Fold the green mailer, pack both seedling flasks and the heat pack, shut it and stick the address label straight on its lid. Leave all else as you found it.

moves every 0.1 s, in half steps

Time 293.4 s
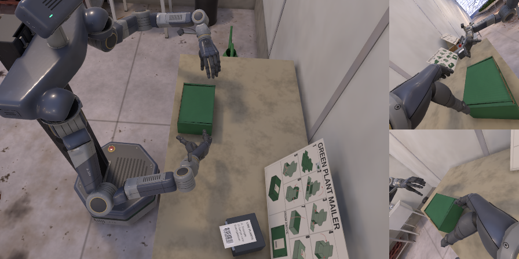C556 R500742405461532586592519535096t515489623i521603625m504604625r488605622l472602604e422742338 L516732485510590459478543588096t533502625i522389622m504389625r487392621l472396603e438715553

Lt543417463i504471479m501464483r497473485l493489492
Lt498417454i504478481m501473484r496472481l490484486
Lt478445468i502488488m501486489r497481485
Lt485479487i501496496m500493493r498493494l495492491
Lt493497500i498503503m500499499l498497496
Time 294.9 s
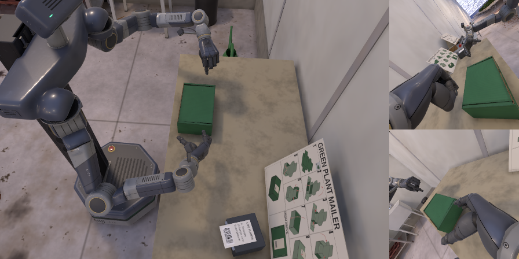C556 R500741402464536586593516532088t515496625i521598626m504599625r488601622l473597606e420743337 L516732485510590459478543588000t522455580i517450625m506457575r490460566l478462560e438715553

R483472408473522453500t500511500i500492499m500488500r500489500l500488503 Lt499501500i500503499
R481472404472522451500t500510499i500491499m500488500r500489500l500488501e433508487 Li500501500
R480474407470522453500t500511500i500489500m500488500r500489500l500488500
R481474409470522453500t500511500i500488500m500488500r500489500l500489500
R481474409472522451500t500511500i500488500m500488500r500488500l500495500
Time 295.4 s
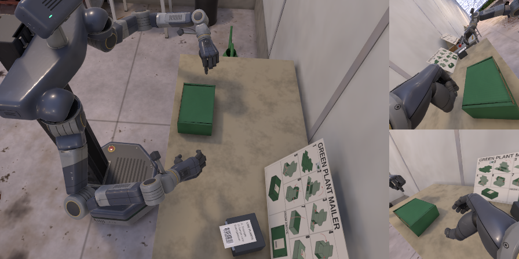C556 R497735376505566575597478512051t515514625i521581625m504579625r488582622l473577609e401746336 L516732485510590459478543588000t521456580i517452624m506457575r490460566l478461559e438715553

R481476409472522451500t500509500i500489500m500493500r500488500l500495500e448522526
R490484407471520454500t500502500i501495500m500495500r500495500
R499492406473520458500t500503500i501496500m500497500r500496500l500498500
R513504402477518463500i500498500m500499500
R526514400479516466500t501509498i500495499m500498499
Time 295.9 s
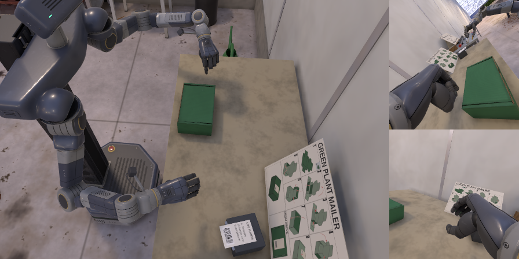C556 R498732349547571552582442504032t515523625i521570625m504570625r488571622l473572609e392752344 L516732485510590459478543588000t521456580i517452624m506457575r490460566l478461559e438715553

R533520400479516466500t500502500i500499500m500499500e509504503
R533520400479516466500i500501500
R532520398479516466500
R532520398479516466500t500499500
R534522401479516469500
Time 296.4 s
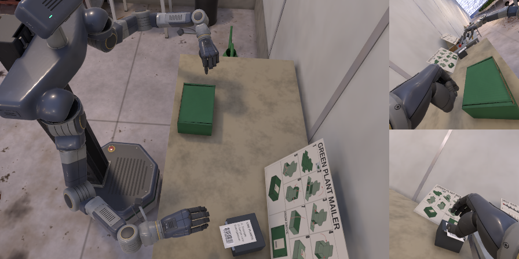C556 R508737321574559531560421507030t515525624i521569625m504569625r488570622l473572609e398753344 L516732485510591459478543588000t521456580i517452624m506457575r490460566l478461559e438715553

R536526410480516470500
R535540445486512480500e534490494
R530556484e526496499
R519542504
R506516505
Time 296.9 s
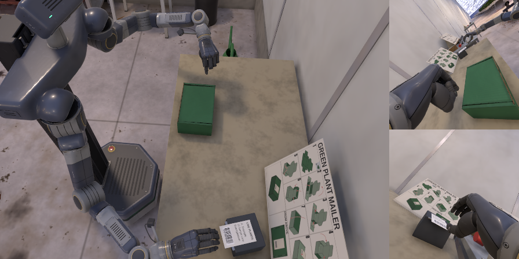C556 R517748308584550520549414511030t515524624i521569625m504569625r488570622l473572609e406751343 L516732485510591459478542588000t521456580i517452624m506457575r490460566l478461559e438715553

R498500501499500498500
hold
hold
R511522509t500501500i500499500m500499500r500499500l500499500
R524542517500502500500t500504500i500498500
